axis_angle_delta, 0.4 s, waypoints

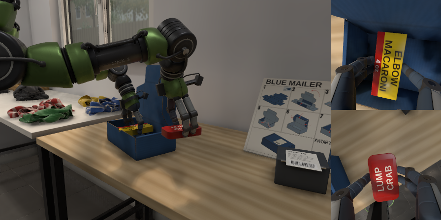R 475 -262 151, 20 -14 -97, -24 -97 9, 53, tips 0 -39 145, 12 30 146, -12 31 147. L 512 82 64, 22 16 -96, 4 -99 -16, 52, tips 0 39 145, 12 -30 146, -12 -30 146. Base. Camera 77 -726 330, 58 79 -21, 81 -59 1

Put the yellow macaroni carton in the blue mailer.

right position: -1.5 4.0 0.6; rotation: 0.03 0.03 1.00 12.0; gripper: 3.8; thumb: 0.0 1.7 -0.2; index: 0.0 -1.3 -0.3; middle: 0.0 -1.4 -0.3
left position: 0.1 0.1 -3.8; rotation: -0.73 -0.67 -0.11 0.3; gripper: 3.7; thumb: 0.0 -1.7 -0.2; index: 0.0 1.3 -0.3; middle: 0.0 1.3 -0.3
